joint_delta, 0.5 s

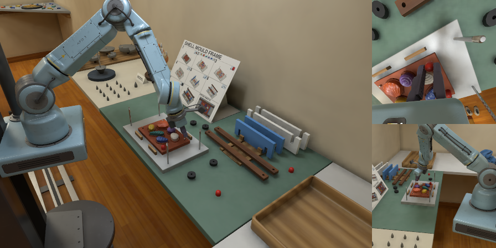R joints -11 51 -47 114 71 47 76, 552 -180 72, 31 0 -95, 0 -100 -1, 16. Torso joints 510. Base. Camera 265 -961 657, 29 78 -55, 94 -35 0

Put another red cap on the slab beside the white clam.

R511519517502540490467484 B500500500
